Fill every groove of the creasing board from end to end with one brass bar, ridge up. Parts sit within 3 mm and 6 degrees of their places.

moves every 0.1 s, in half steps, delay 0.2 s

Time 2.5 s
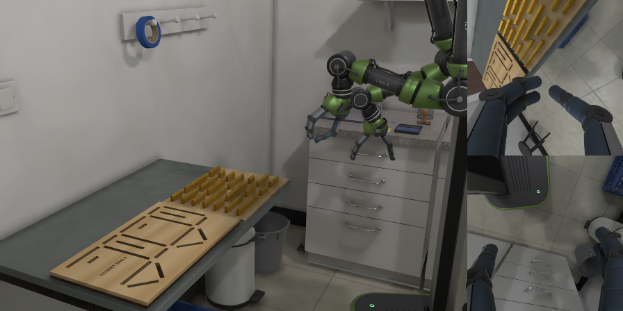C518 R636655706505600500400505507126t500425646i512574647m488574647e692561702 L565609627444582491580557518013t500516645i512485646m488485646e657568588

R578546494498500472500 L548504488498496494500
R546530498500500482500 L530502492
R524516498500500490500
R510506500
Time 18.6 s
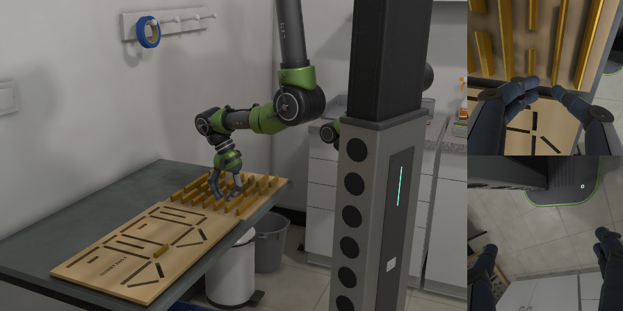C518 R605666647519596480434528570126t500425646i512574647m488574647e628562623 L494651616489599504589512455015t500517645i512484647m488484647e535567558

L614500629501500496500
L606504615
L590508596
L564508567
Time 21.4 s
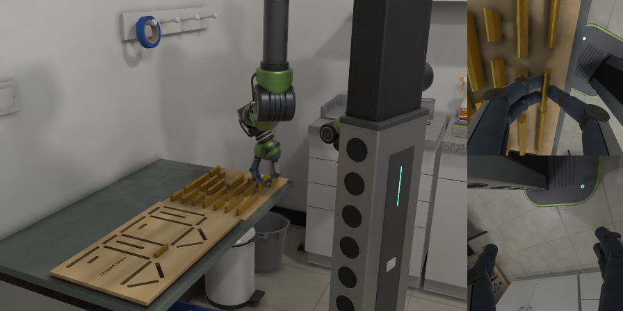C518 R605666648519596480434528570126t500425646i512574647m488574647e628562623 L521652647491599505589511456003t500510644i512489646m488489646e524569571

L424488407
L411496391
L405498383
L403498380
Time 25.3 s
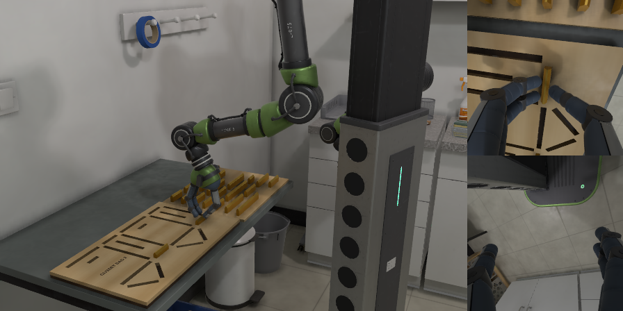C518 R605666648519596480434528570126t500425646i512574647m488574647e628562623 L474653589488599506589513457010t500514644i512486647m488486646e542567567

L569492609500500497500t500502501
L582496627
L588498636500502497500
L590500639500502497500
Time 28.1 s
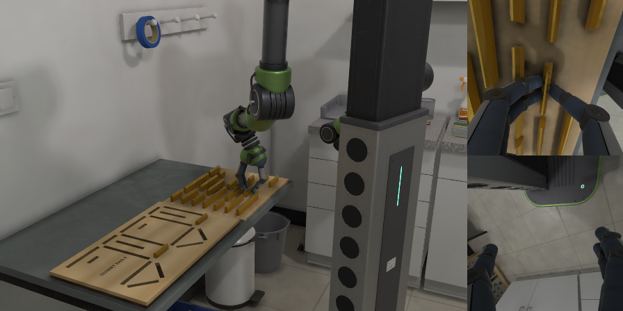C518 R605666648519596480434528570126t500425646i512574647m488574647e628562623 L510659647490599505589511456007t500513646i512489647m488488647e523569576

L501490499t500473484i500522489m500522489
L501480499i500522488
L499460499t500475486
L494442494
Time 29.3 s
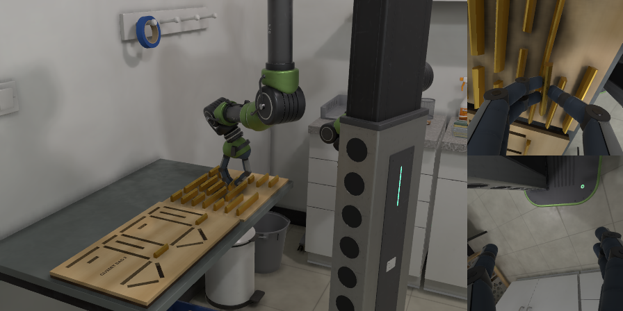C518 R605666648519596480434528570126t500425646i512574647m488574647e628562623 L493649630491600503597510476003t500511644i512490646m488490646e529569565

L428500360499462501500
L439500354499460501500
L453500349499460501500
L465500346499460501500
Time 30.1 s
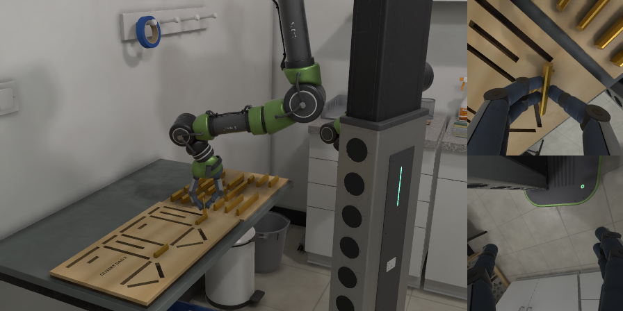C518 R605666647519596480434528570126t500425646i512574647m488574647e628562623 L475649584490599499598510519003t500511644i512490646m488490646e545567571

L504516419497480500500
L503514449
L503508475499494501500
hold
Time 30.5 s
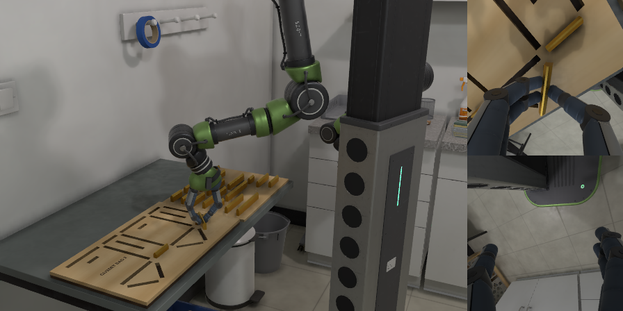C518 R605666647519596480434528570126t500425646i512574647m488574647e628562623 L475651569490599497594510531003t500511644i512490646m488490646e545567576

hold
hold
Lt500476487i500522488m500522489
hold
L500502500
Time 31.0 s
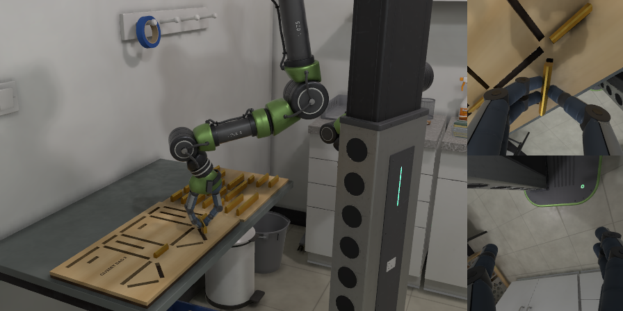C518 R605666648519596480434528570126t500425646i512574647m488574647e628562623 L475652568490599497594511532003t500511644i512490646m488490646e545567577

L500508500500498503500
L500516500499496504500
L501520501499496504500
L501520501499496504500
L501520501
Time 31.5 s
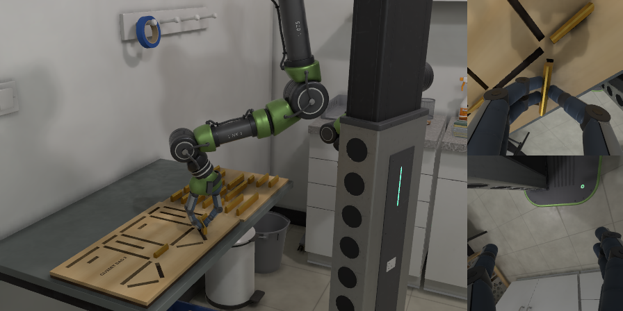C518 R605666647519596480434528570126t500425646i512574647m488574647e628562623 L475653568489599496594512533003t500511644i512490646m488490646e545566577

L500518500
L500514500
hold
L500504500
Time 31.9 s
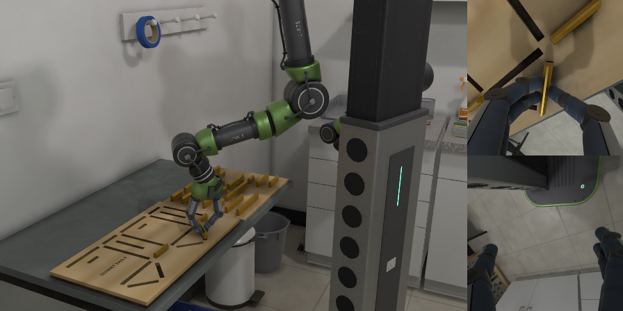C518 R605666648519596480434528570126t500425646i512574647m488574647e628562623 L475657568487599496593513535003t500511644i512490646m488490646e545567577

hold
hold
hold
Lt500488495i500512495m500512495
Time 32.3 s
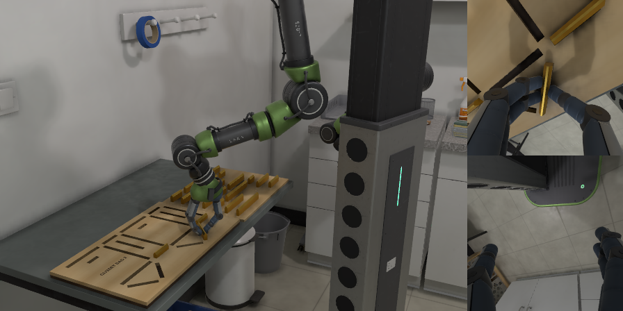C518 R605666647519596480434528570126t500425646i512574647m488574647e628562623 L475658568487599496593513535003t500511644i512490646m488490646e544567577

L501496499t500499500i500501500m500501500
L501492499t500501500i500499500m500499500
L501486499499500499500t500502500i500497500m500497500
L501472501t500501499
L499462507499502499500
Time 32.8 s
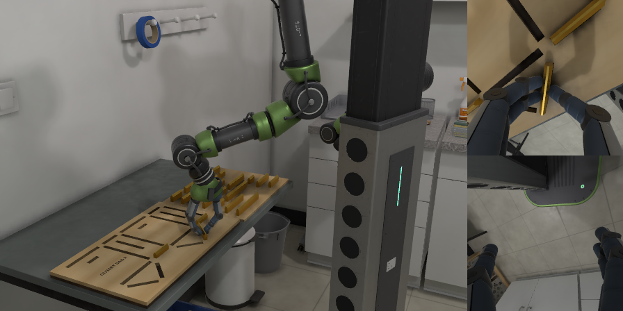C518 R605666647519596480434528570126t500425646i512574647m488574647e628562623 L475657568487599496593513534008t500513645i512489647m488488646e545567577

L490464527500508500500t500501500i500497500m500498500
L482474552501516499500t500502501
L474486588501528499500t500503501m500498500
L472494619501538499500
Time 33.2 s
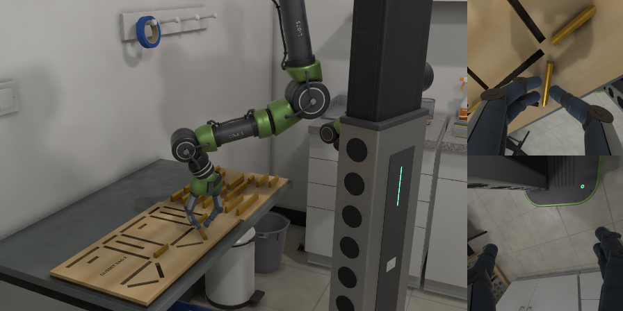C518 R605666647519596480434528570126t500425646i512574647m488574647e628562623 L474652570488599495594513532011t500514644i512486646m488486646e545566575

L479498640501544499500t500502501i500499500m500499501
L496498651501546499500
L524498651501546499500
L554500644501546499500
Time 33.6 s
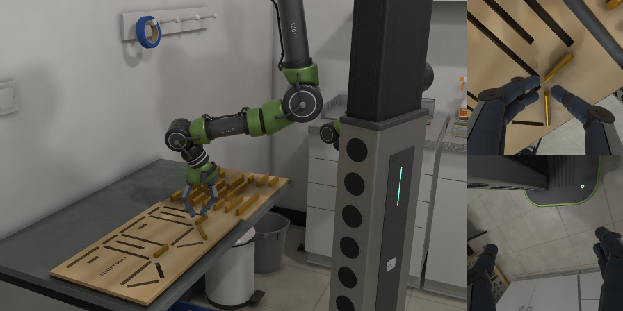C518 R605666647519596480434528570126t500425646i512574647m488574647e628562623 L470651588488599498598512513015t500517645i512485646m488484647e539568569

L588500625501546499500
L613500602503546497500
L634500575503546497500
L641502554503546497500
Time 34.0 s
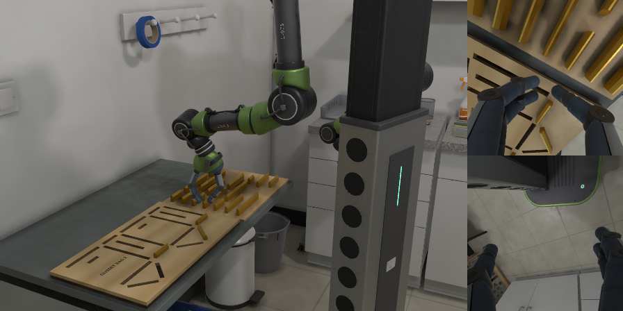C518 R605666648519596480434528570126t500425646i512574647m488574647e628562623 L479651611488599500598512487016t500517645i512484646m488484647e535568564

L631504533503542497500
L613508520501534496500
L581508510500524497500
L549508504501514499500
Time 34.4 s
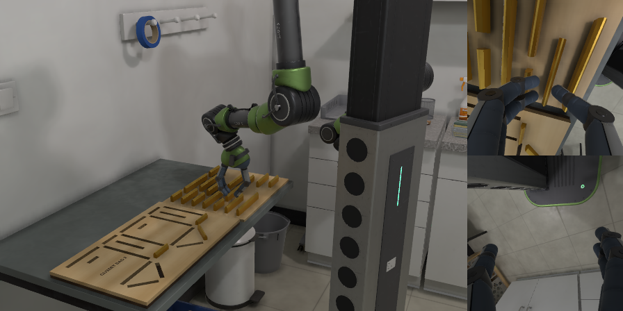C518 R606666648519596480434528570126t500425646i512574647m488574647e628562623 L500651620489599503593511464016t500517645i512484646m488484647e534567555

L525506500501508499500
hold
hold
hold
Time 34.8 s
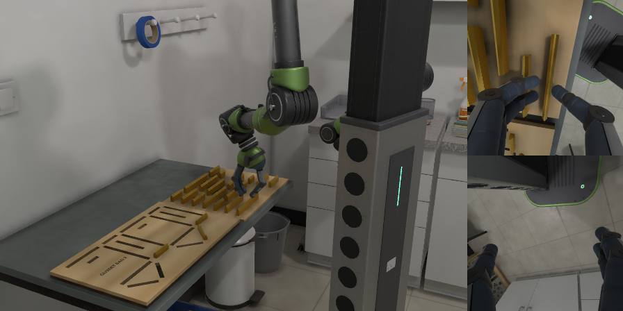C518 R605666648519596480434528570126t500425646i512574647m488574647e628562623 L508652621490599505589511456016t500517645i512484646m488484647e533566553

hold
L500510500
L500522500
L500530500
L500534500m500501500
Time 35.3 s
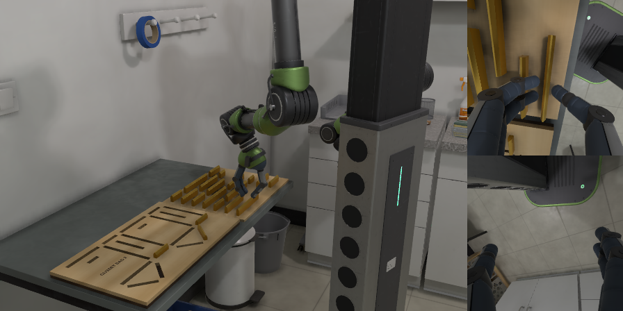C518 R605666648519596480434528570126t500425646i512574647m488574647e628562623 L509653621491599505589510456016t500517645i512484646m488484647e533566553

L500528500t500495498i500503499m500504498
L500520500t500497500i500503500m500504500
L500512500t500496500i500504500m500505500
L500506500t500497501i500504501
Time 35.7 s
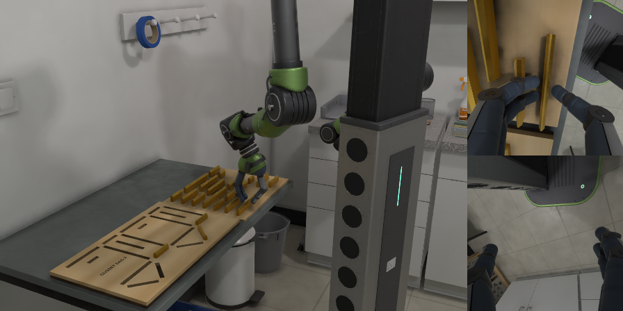C518 R605666648519596480434528570126t500425646i512574647m488574647e628562623 L509658621491599505589510456012t500515645i512485646m488486646e532567555

Lt500496500i500504500m500505500
Lt500501500i500505500m500500499
Lt500493497i500506498m500506498
Lt500482491i500514494m500515493
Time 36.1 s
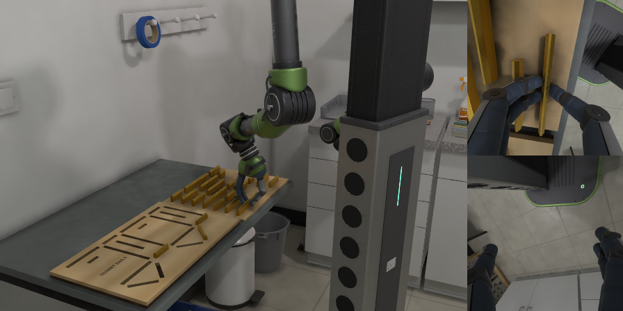C518 R605666648519596480434528570126t500425646i512574647m488574647e628562623 L509659621491599505589511456007t500513646i512488647m488489647e532567555

L501492499t500472484i500520489m500522489
L501480499t500472483i500521488m500523488
L499458499t500473484i500522488
L496442496500502500500
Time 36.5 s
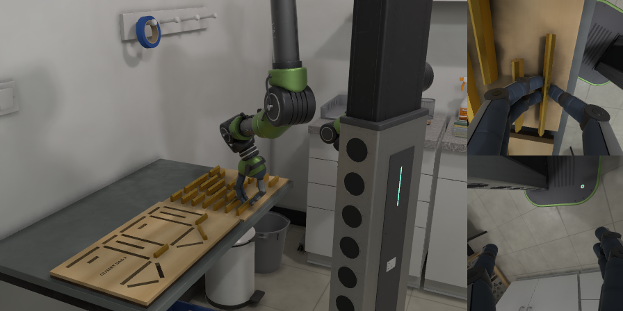C518 R605666648519596480434528570126t500425646i512574647m488574647e628562623 L509659621491599505589510456003t500511644i512490646m488490646e532567555

L479442484500512500500
L462456467500524500500t500474485
L436474445501540501500
L415488426500552503500
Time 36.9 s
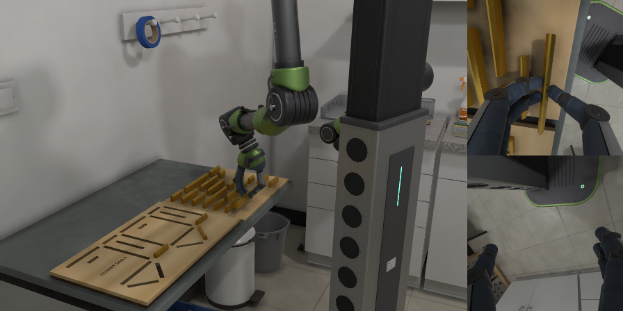C518 R605666648519596480434528570126t500425646i512574647m488574647e628562623 L507651620491599505587510453003t500511644i512490646m488490646e535566553

L400494414499562501500
L394498405497566500500
L393498404497568500500
L391498402497568500500
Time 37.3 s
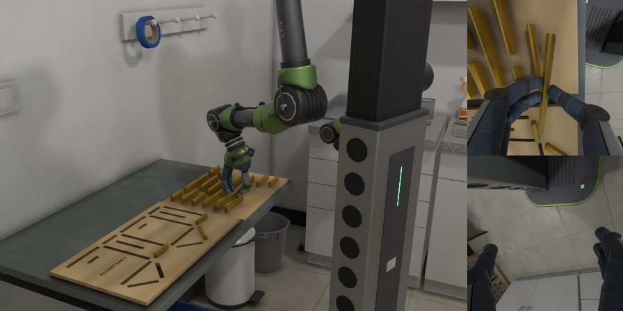C518 R605666648519596480434528570126t500425646i512574647m488574647e628562623 L493649609492599509571512430003t500511644i512490646m488490646e541566556

L391498402497568503500
L390498401497570503500
L391498399497570503500
L390498401496570501500
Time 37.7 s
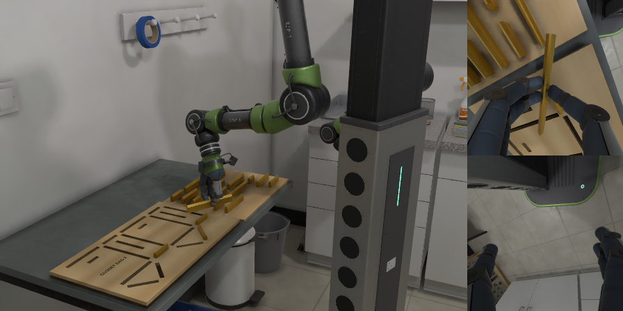C518 R605666648519596480434528570126t500425646i512574647m488574647e628562623 L476649594496599512540512409003t500511644i512490646m488490646e542567563

L390498401496570501500
L388498402497570503500
L390498404497568503500
L393500407497566503500
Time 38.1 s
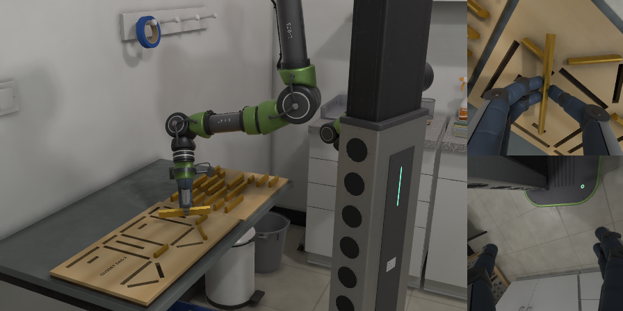C518 R605666648519596480434528570126t500425646i512574647m488574647e628562623 L459649578501599512503512401003t500511644i512490646m488490646e537568571

L404506415497560503500
L419512428497552503500
L443514449499536504500
L463510469499522504500
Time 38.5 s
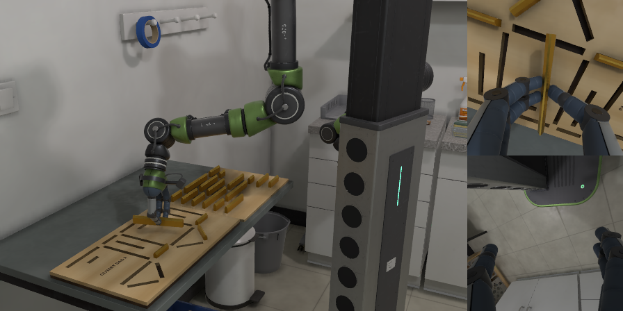C518 R605666647519596480434528570126t500425646i512574647m488574647e628562623 L442650564505599511469512406003t500511644i512490646m488490646e527569573

L483506486
L493500496499506501500
L499498499
hold
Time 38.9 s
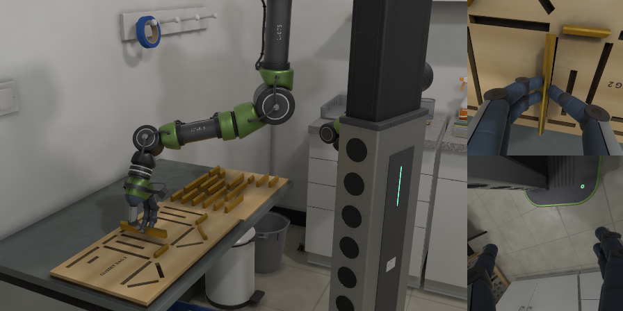C518 R605666647519596480434528570126t500425646i512574647m488574647e628562623 L436652559505599510457511410003t500511644i512490646m488490646e524569573

hold
L500504500501500501500
L500512500504498501500
L501518499506498500500
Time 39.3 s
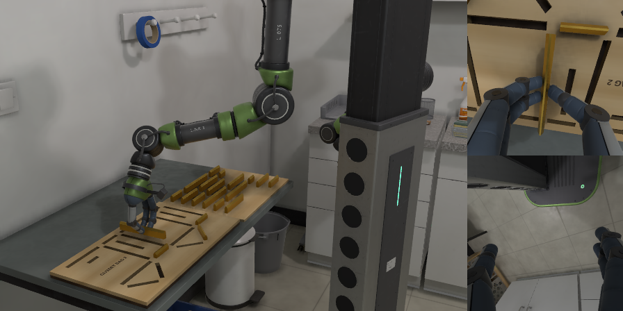C518 R605666647519596480434528570126t500425646i512574647m488574647e628562623 L436652558505599509456511411003t500511644i512490646m488490646e523569573

L501520499
L501518499503500500500
L501516499
L503514500
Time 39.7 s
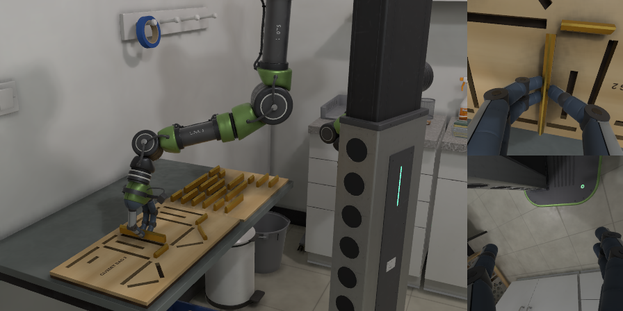C518 R605666647519596480434528570126t500425646i512574647m488574647e628562623 L436655558505599512457513411003t500511644i512490646m488490646e522569573

L503510500t500475486i500523488m500524487
L501506501
hold
L500498500
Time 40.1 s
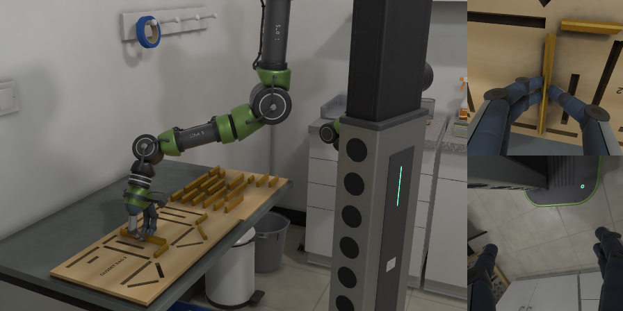C518 R605666647519596480434528570126t500425646i512574647m488574647e628562623 L436658558505599512457513411003t500511644i512490646m488490646e521569573

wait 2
Lt500487494i500512495m500513495
L500496500t500499500i500501500m500501500
L500492500499500499500t500501500i500499500m500499500
L501486501t500502500i500498500m500498500
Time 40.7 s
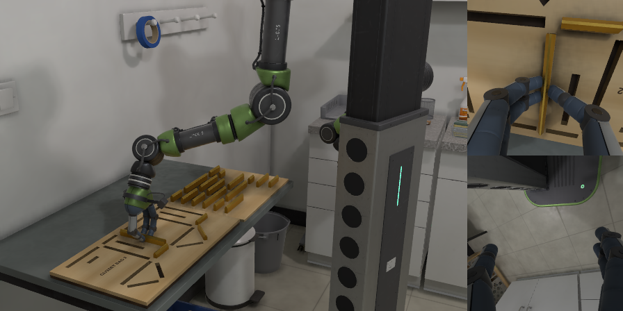C518 R605666647519596480434528570126t500425646i512574647m488574647e628562623 L436658558505599512457513411005t500512644i512489647m488489647e521569573

L501472501t500502499i500498499m500498499
L508462506500498500500t500502500i500496500m500496500
L520464523500488500500t500502501
L537472548500476500500t500502501
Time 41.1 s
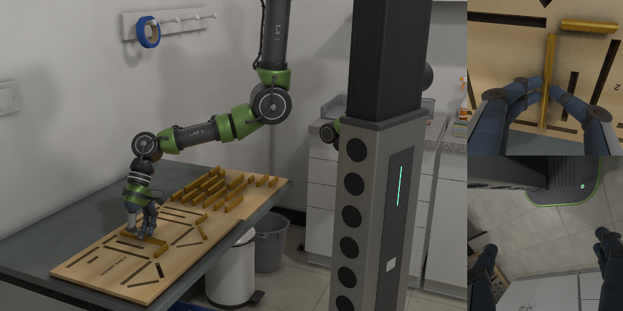C518 R605666647519596480434528570126t500425646i512574647m488574647e628562623 L436654559505599512457513411010t500514644i512487646m488487646e522569573

L559484579500460500500t500502501
L576492605500448500500i500499500m500499500
L590498622500438500500
L595498629499434499500t500501500
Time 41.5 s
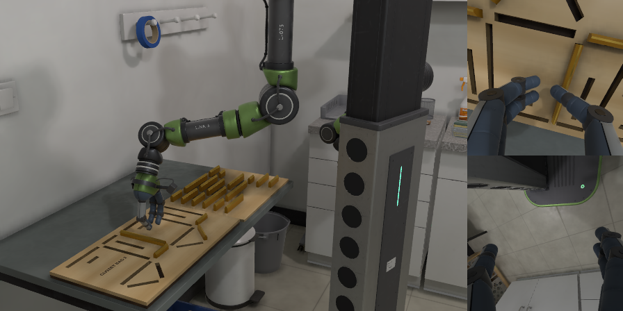C518 R605666647519596480434528570126t500425646i512574647m488574647e628562623 L444651569503599512474512404014t500516645i512485647m488485647e529569573

L597500632499432499500
L599500633500432497500
L599500633501430499500
L599500633501430499500
